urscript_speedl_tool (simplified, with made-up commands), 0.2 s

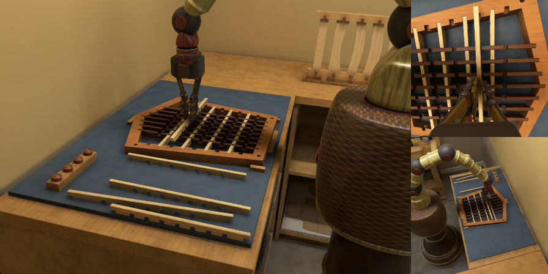R -30 459 1148, 6 100 -2, -96 6 27, 9. Base. Camera 537, 2 42 91, 100 -4 0

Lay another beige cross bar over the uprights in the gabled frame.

speedl(in_tool([-0.004, 0.008, 0.018, 0.39, 0.00, 0.04]), a=5)
rq_move(255)
set_base([0.000, 0.000, 0.00])
